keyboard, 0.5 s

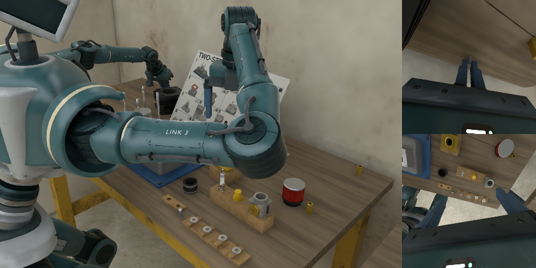R 76 356 772, -1 100 1, 96 1 -29, 110. L -153 592 1562, 28 86 43, -85 1 53, 8. Base. Camera 619, 0 46 89, 100 0 0

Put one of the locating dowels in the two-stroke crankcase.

R> f1 L> r22 x8
